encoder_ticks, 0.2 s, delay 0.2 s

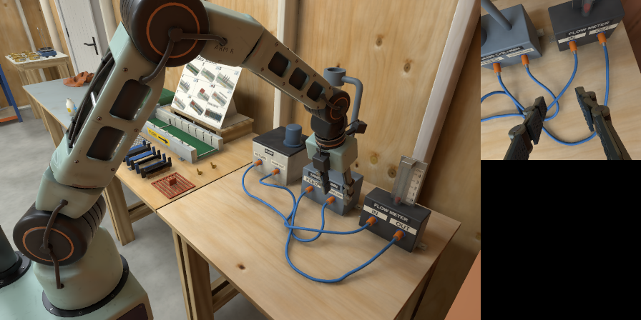R joints 40 29 26 99 -10 36 -11, 596 -171 196, 35 0 -94, 0 -100 0, 50. Torso joints 376. Base. Camera -15 -490 670, 58 64 -50, 74 -67 -2
2498,2382,2342,3169,1930,2452,1918,50,376,0,0,2048

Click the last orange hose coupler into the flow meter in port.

done
